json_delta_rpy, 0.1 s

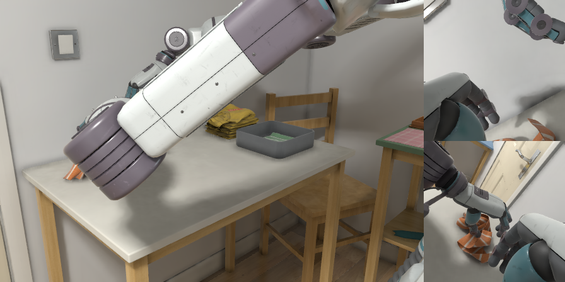R 822 -52 145, 0 0 -100, 46 89 0, 38, tips 21 29 153, 30 88 155, 6 88 155. L 880 116 52, 49 0 -87, -87 0 -49, 48, tips 21 -24 153, 30 -92 155, 6 -92 155. Camera -117 753 439, 61 -73 -30, -77 -64 0

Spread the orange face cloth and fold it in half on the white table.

{"left": {"position": {"x": 1.2, "y": 0.6, "z": 1.6}, "grip": 0.39, "thumb": {"thumb_x": 0.0, "thumb_y": -2.0, "thumb_z": 0.0}, "index": {"index_x": 0.0, "index_y": 2.0, "index_z": 0.0}}}
